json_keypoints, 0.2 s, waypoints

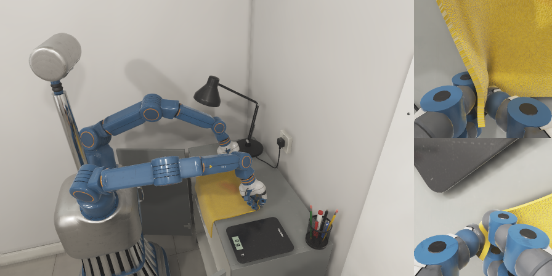R 675 -285 850, 32 -21 -92, -75 55 -38, 0, tips 0 -8 116, 16 8 120, -18 7 119. L 664 6 855, 32 -16 -93, -93 14 -34, 0, tips 0 8 116, 18 -7 119, -17 -9 120. Camera 273 -1136 1760, 19 82 -53, 97 -24 -4
{"right": {"points": [637.0, -260.0, 961.3, 682.7, -290.6, 854.2, 667.8, -279.6, 846.6], "thumb": [0.0, -8.3, 116.3], "index": [15.9, 8.4, 119.6], "middle": [-18.2, 7.2, 119.2]}, "left": {"points": [625.1, 24.6, 967.2, 654.2, 7.2, 851.6, 672.8, 4.3, 858.5], "thumb": [0.0, 7.9, 116.1], "index": [17.8, -7.3, 119.3], "middle": [-17.4, -8.9, 120.0]}}

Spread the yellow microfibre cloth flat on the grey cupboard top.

{"right": {"points": [661.1, -261.6, 957.5, 719.4, -291.5, 856.4, 704.9, -281.4, 847.1], "thumb": [0.0, 2.2, 109.0], "index": [14.7, 0.3, 115.7], "middle": [-15.4, 0.3, 115.8]}, "left": {"points": [651.0, 25.9, 961.9, 689.7, 8.2, 849.3, 707.7, 5.8, 857.6], "thumb": [0.0, -2.5, 109.1], "index": [15.5, -1.1, 115.6], "middle": [-14.8, -0.5, 115.2]}}
